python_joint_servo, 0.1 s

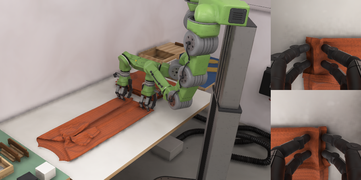R joints 7 -16 41 75 136 125 -107, 442 -243 819, 0 -1 -100, -55 -83 0, 20, tips 18 -17 147, 18 19 146, -18 19 146, -18 -17 147. L joints -59 7 5 93 132 132 67, 287 -143 819, 0 0 -100, 55 84 0, 21, tips 18 17 147, 18 -19 146, -18 -18 147, -18 18 146. Torso joints 764. Base. Camera 255 1581 1776, 6 -89 -44, -99 -9 6
right.servo_j([0.121, -0.279, 0.713, 1.316, 2.374, 2.175, -1.869])
right.gripper.move(0.020)
right.move_thumb(0.018, -0.017, 0.147)
right.move_index(0.018, 0.019, 0.146)
right.move_middle(-0.018, 0.019, 0.146)
right.move_ring(-0.018, -0.017, 0.147)
left.servo_j([-1.024, 0.129, 0.084, 1.616, 2.300, 2.302, 1.175])
left.gripper.move(0.021)
left.move_thumb(0.018, 0.017, 0.147)
left.move_index(0.018, -0.019, 0.146)
left.move_middle(-0.018, -0.018, 0.147)
left.move_ring(-0.018, 0.018, 0.146)
torso.move(0.764)
base.move(0.000, 0.000, 0.000)

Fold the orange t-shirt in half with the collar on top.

right.servo_j([0.112, -0.271, 0.705, 1.310, 2.380, 2.167, -1.856])
right.gripper.move(0.012)
right.move_thumb(0.018, -0.012, 0.147)
right.move_index(0.018, 0.015, 0.146)
right.move_middle(-0.018, 0.015, 0.146)
right.move_ring(-0.018, -0.012, 0.147)
left.servo_j([-1.017, 0.122, 0.082, 1.619, 2.301, 2.297, 1.170])
left.gripper.move(0.012)
left.move_thumb(0.018, 0.011, 0.146)
left.move_index(0.018, -0.015, 0.146)
left.move_middle(-0.018, -0.012, 0.146)
left.move_ring(-0.018, 0.013, 0.146)
